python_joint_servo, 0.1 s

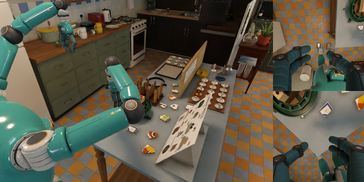R joints 109 60 -64 97 -78 102 4, 495 -150 214, 0 0 -100, -52 -86 0, 45, tips 0 -32 145, 12 31 147, -12 31 147. L joints 149 56 -91 64 -55 115 -46, 486 168 454, 0 0 -100, 0 -100 0, 34, tips 0 26 145, 12 -25 146, -12 -25 146. Torso joints 436. Base. Camera -36 -690 803, 66 49 -57, 60 -80 1
right.servo_j([1.902, 1.042, -1.126, 1.687, -1.363, 1.773, 0.076])
right.gripper.move(0.045)
right.move_thumb(0.000, -0.032, 0.145)
right.move_index(0.012, 0.031, 0.147)
right.move_middle(-0.012, 0.031, 0.147)
left.servo_j([2.606, 0.973, -1.589, 1.109, -0.964, 2.009, -0.800])
left.gripper.move(0.034)
left.move_thumb(0.000, 0.026, 0.145)
left.move_index(0.012, -0.025, 0.146)
left.move_middle(-0.012, -0.025, 0.146)
torso.move(0.436)
base.move(0.000, 0.000, 0.000)

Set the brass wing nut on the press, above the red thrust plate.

right.servo_j([1.902, 1.041, -1.126, 1.685, -1.363, 1.774, 0.075])
right.move_thumb(0.000, -0.031, 0.145)
left.servo_j([2.605, 0.972, -1.589, 1.107, -0.964, 2.008, -0.800])
left.gripper.move(0.035)
left.move_thumb(0.000, 0.027, 0.145)
base.move(-0.001, 0.034, -0.052)
